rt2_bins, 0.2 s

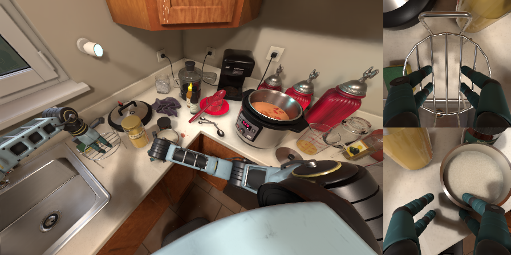R 497 -29 28, 50 1 -87, 3 -100 1, 50, tips 19 -31 131, 19 35 131, -19 31 131, -19 -31 131. L 615 218 87, 7 -12 -99, -87 -49 0, 50, tips 18 32 131, 19 -34 131, -19 -32 131, -19 31 131. Base. Head -25 49. Camera 124 -32 618, 59 -27 -76, -42 -91 0

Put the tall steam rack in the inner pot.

0 128 129 134 128 128 128 92 128 114 128 128 145 129 128 144 128 128 113 128 128 128 128 128 128 128 175 128 128 128 128 128 128 128 128 128 128 128 128 128 128 128 128 128
